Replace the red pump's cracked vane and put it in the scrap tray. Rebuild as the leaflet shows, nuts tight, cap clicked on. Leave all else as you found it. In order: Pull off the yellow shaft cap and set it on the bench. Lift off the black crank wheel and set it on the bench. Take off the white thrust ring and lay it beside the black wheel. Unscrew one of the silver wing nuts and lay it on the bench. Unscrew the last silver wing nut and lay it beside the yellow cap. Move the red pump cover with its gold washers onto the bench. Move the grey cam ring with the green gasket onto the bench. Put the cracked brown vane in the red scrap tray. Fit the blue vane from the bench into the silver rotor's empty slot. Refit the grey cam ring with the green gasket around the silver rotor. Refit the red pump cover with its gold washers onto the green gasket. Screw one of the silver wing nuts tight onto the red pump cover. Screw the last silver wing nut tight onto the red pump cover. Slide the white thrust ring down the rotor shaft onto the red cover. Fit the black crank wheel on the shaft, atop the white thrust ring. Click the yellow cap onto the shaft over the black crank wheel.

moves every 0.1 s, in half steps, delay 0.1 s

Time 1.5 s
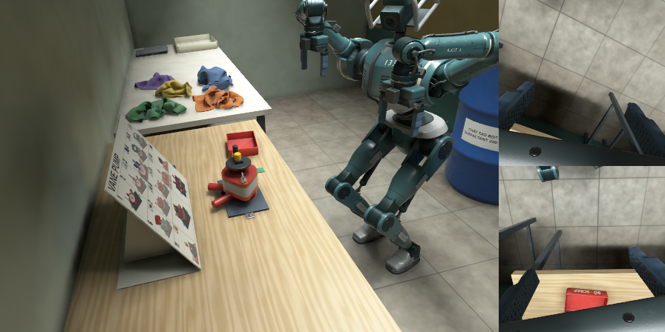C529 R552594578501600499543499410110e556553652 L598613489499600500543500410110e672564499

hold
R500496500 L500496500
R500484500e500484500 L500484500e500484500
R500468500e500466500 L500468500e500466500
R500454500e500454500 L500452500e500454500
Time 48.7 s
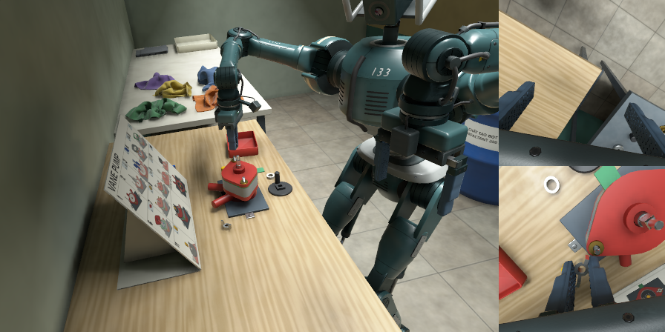C529 R478629504500600499477500403017e487563578 L558587371499600500550500414110e631537387

R502578558
R501582553500496500500
R501582546
R501576536500498500500
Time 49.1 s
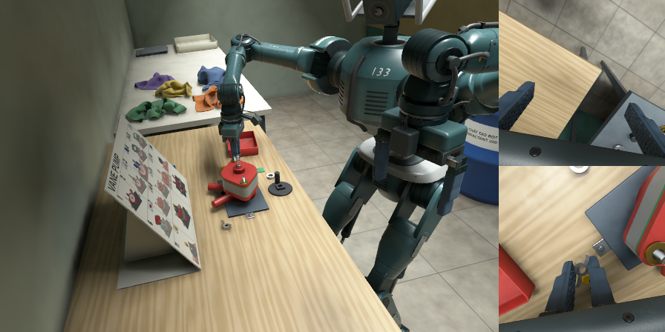C529 R478646515500600500480500402017e490571587 L558587371499600500550500414110e631537387

R501560522
R501544512500498500500
R499522506
hold
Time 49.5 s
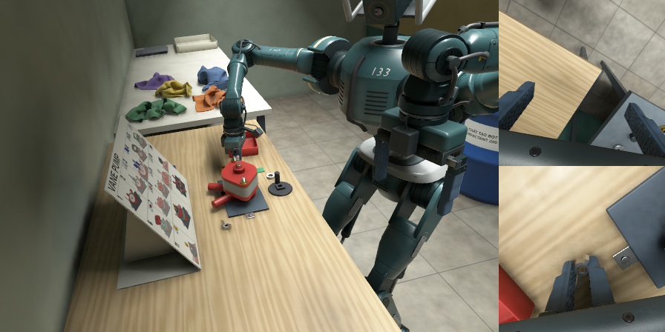C529 R478656519500600500481500402017e490575588 L558587370499600500550500414110e631537387

R500502500
hold
R500502500500500500515
hold
hold
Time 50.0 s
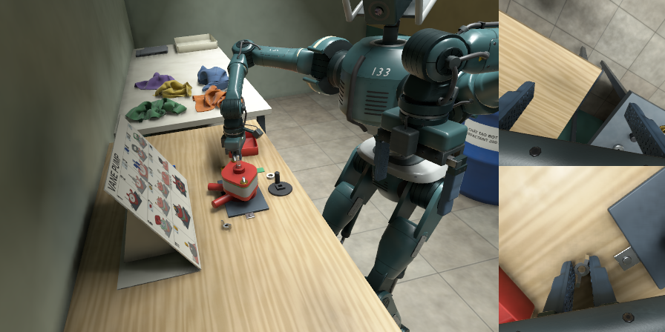C529 R478656519500600500481500402028e490575588 L558587370499600500550500414110e631537387

hold
R500492497
R501460494500496500500e503478500
R500424490500494500518
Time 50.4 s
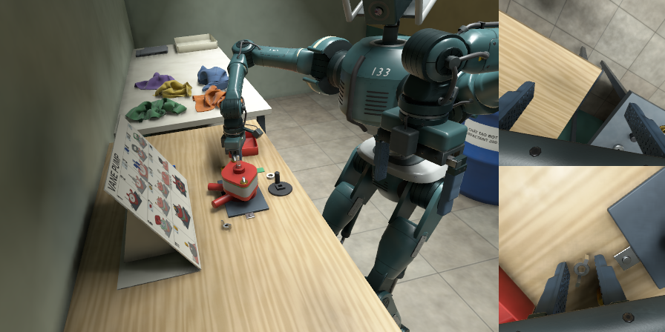C529 R478653518500600500482500402032e490574588 L558587370499600500550500414110e631537387

R502406479500490500500
R503402466500486500500
R504404453500484500500
R503408446502484499500
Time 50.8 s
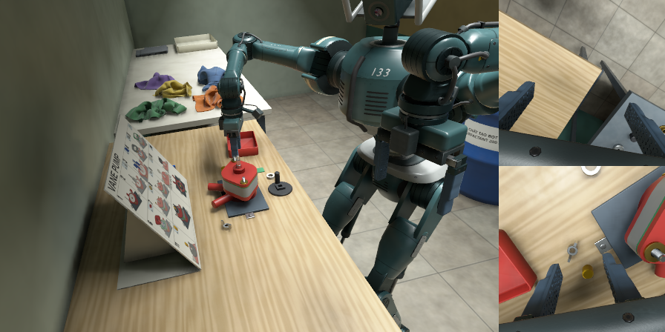C529 R479633512500600499491499400050e490566586 L558587370499600500550500414110e631538387

R505414438502482499500
R506422429500480500500e484452433
R508434421500480500500
R509450413500482500500
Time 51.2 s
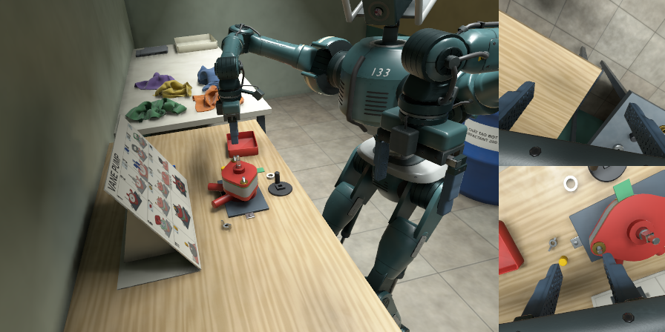C529 R480616497500600500505500400050e486557572 L558586370499600500550500414110e631537387

R510492410500484500500
R508534418500484500500
R504570440500484500500
R503590466498486501500e487530460
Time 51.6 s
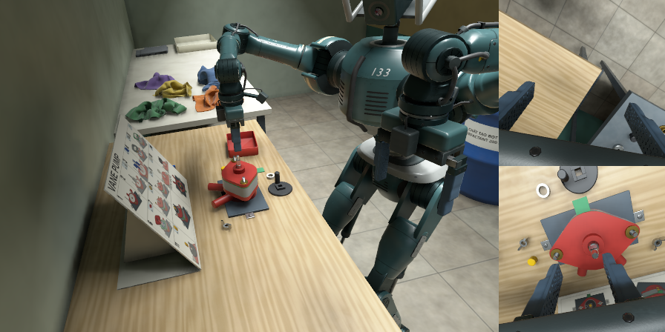C529 R482620480501600501517501401050e483558555 L558587370499600500550500414110e631537387

R502586486498488501500
R502566496498492501500
R500534500
hold
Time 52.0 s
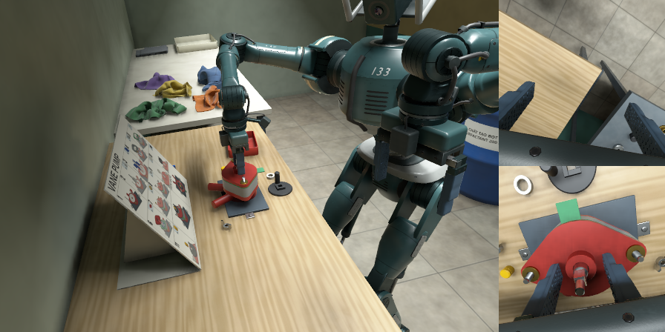C529 R483634478500600500523500403050e481563552 L558587370499600500550500414110e631537387

R500500500
hold
R500500500500500500476
hold
R498500501
hold
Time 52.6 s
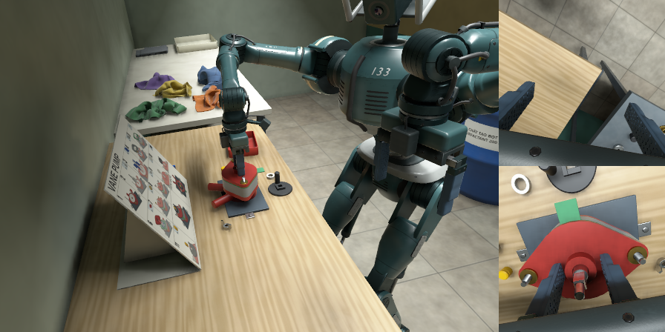C529 R483634478500600500523500403036e481563552 L558587370499600500550500414110e631537387

hold
hold
R500500500
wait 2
R500470500
R500438500
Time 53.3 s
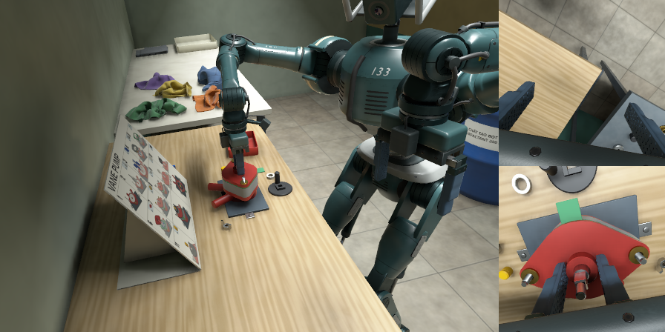C529 R482633479500600501523501403036e481562552 L558587370499600500550500414110e631537387

R499416498
R500414497
R502418489e513462494
R505428477e512464479
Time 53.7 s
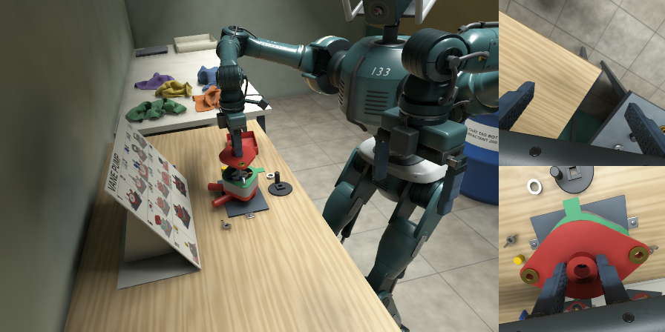C529 R483616478500600500523500403036e483555553 L558587370499600500550500414110e631537387

R508456453e506478454
R512488430e505492430
R514512419e505502420
R514520419e508508421
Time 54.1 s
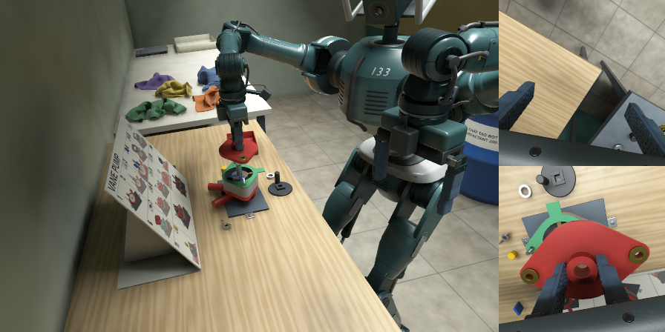C529 R485611465500600501523501403036e485553540 L558587370499600500550500414110e631537387

R514524424e510512424
R514530426e513516425
R514536426
R513540429
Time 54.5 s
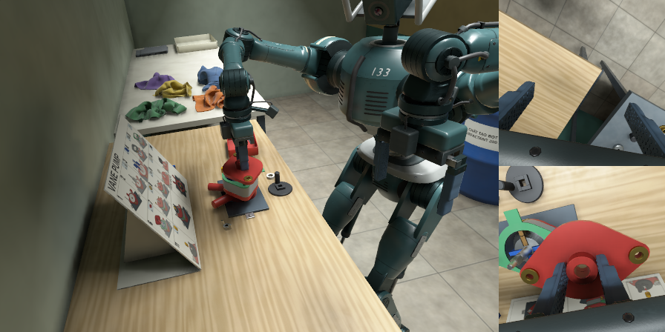C529 R488618449500600500523500403036e487556524 L558587370499600500550500414110e631537387

R513546432
R511550436
R510554439
R509558444
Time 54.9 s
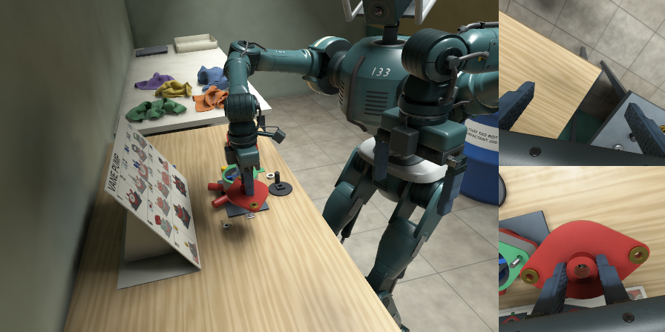C529 R490628435501600501523500403036e492564510 L558587370499600500550500414110e631537387

R510564451
R508568460
R505574469
R504574475
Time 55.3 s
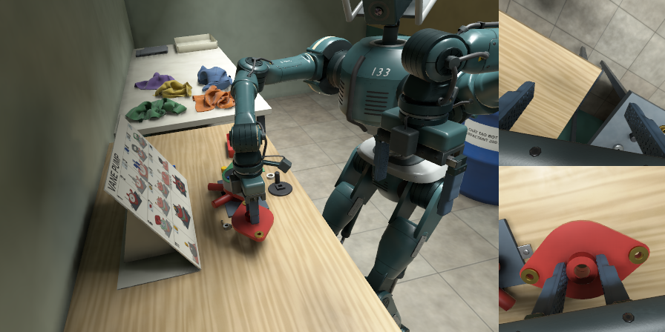C529 R492643426501600500523500403036e497574500 L558587370499600500550500414110e631537387

R502564486
R501548494498498501500
R499526498
hold
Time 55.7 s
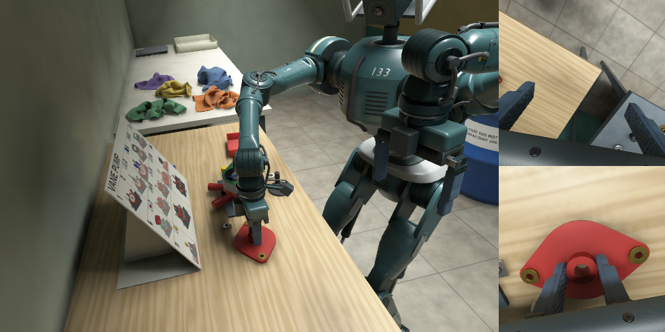C529 R493654424500600500523500403036e499581497 L558587370499600500550500414110e631537387

hold
hold
R500502500500500500515
hold
hold
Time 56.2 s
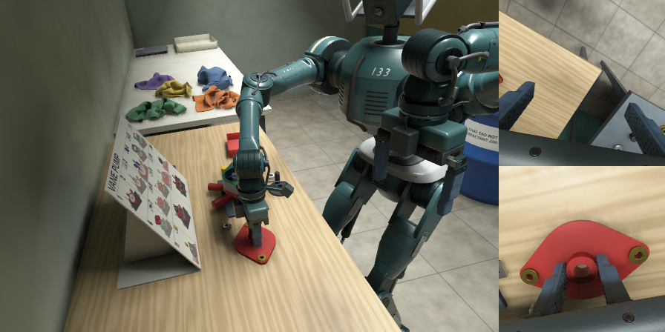C529 R493654424500600500523500403045e499581497 L558587370499600500550500414110e631537387

hold
R501480504500506500500
R498442511500516500500
R493414525500528500540e479438529
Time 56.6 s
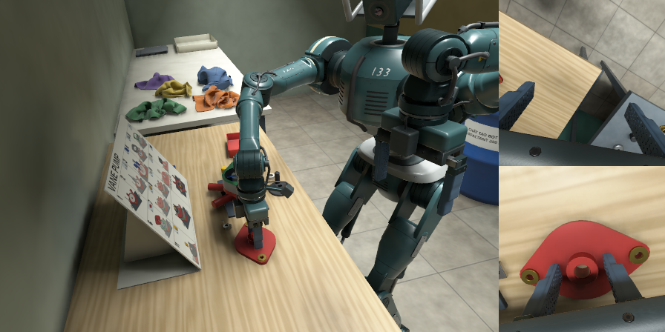C529 R493651425500600500521500402051e497577499 L558587370499600500550500414110e631537387

R491410543500536500540e472430547
R489422564500542500540
R487434578500544500540
R484448588500546500537
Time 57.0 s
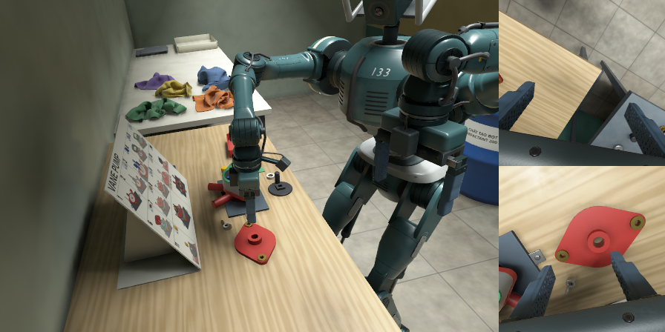C529 R491634435500600500494500400077e490563512 L558587370499600500550500414110e631538387

R482462596500548497500
R481474602500550497500
R481486604502548499500
R481502604502546499500e485480596
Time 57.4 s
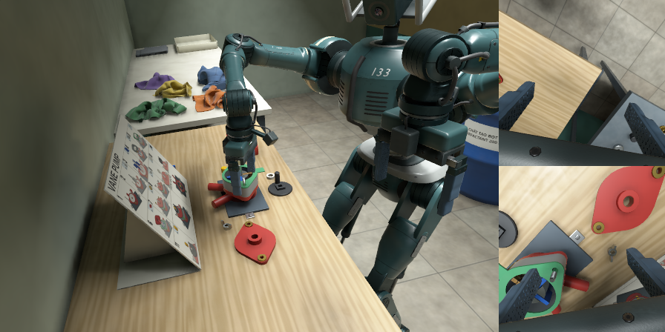C529 R487626455500600499460499408110e485557532 L558587370499600500550500414110e631538387

R481516604502544499500
R483534590502538499500
R489550567500528500500
R493546539500518500500
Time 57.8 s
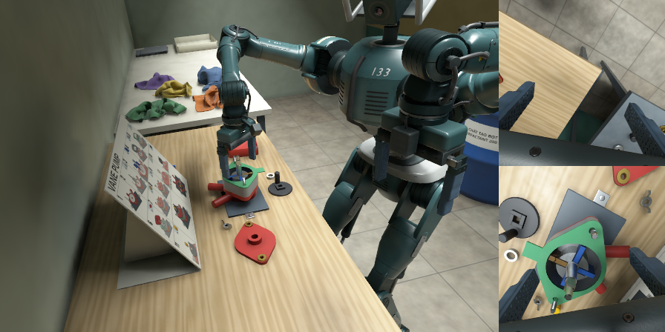C529 R483630475500600500435500424110e482557549 L558587371499600500550500414110e631537387

R497526517
R500506503
hold
hold
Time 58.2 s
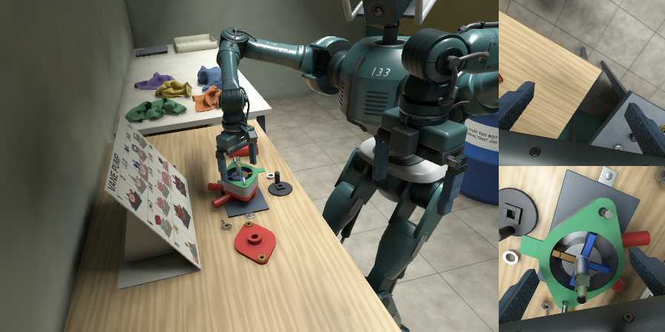C529 R483635478500600500431500428110e482558551 L558587370499600500550500414110e631537387

R498502501
R500506503
R500516503
R500524500
R500526500
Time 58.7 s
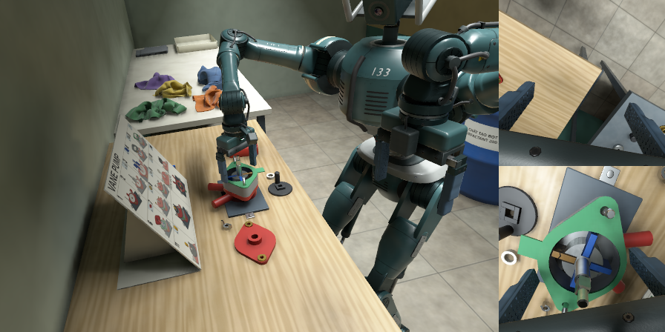C529 R482638479500600500431500427110e482560550 L558587370499600500550500414110e631537387

R500522500
R500512500
R500506500
hold
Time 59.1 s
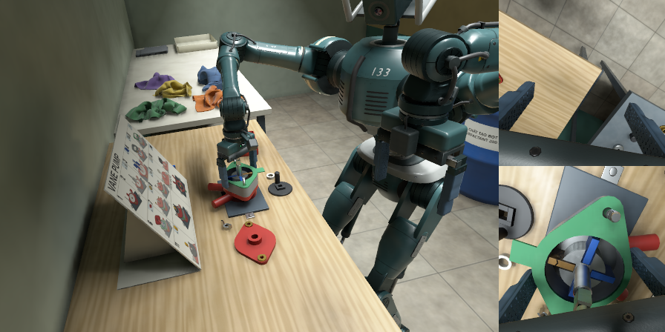C529 R482641479500600500431500428110e481561550 L558587370499600500550500414110e631537387

hold
hold
R500500500500500500485
hold
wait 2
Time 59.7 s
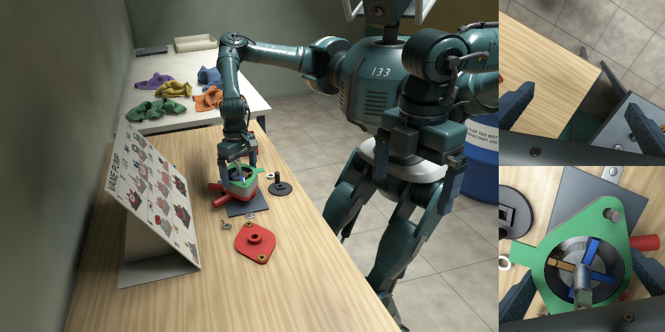C529 R482641479500600500431500427106e481561550 L558587370499600500550500414110e631537387

hold
hold
R500466500
R500430500e510464507
R500402497e515450511
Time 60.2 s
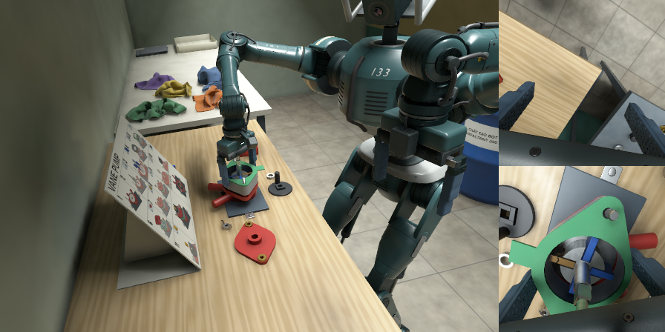C529 R482635479500600500431500428105e482558551 L558587370499600500550500414110e631537387

R502392499
R500390497
R507400493
R534440468
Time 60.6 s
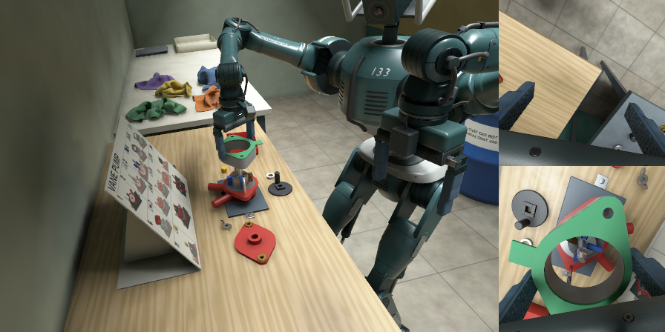C529 R483613478500600500431500427105e485549553 L558587370499600500550500414110e631537387

R560484443501502502500
R573518431e509488423
R572532432500500500500e511494419
R570544436e511504419
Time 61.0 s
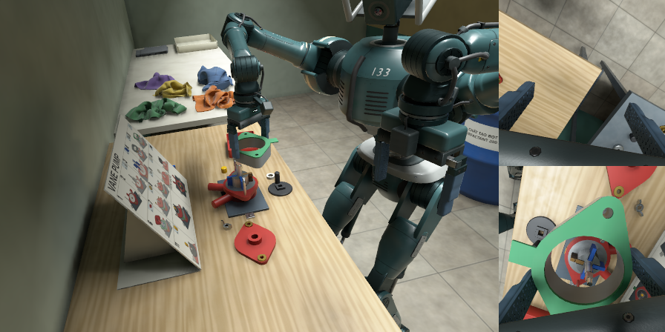C529 R497614465500600501431500428105e487546538 L558587370499600500550500414110e631537387

R566550438
R564560442
R558566447
R551578454
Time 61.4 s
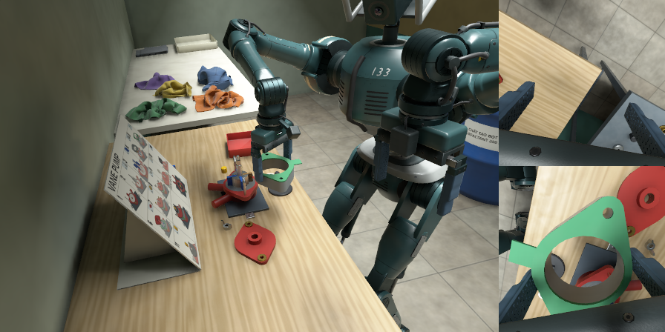C529 R510627453500600501431500428105e490551522 L558587370499600500550500414110e631537387

R541584461
R531590471
R522588479500498500500e510544456
R510570490e508534470
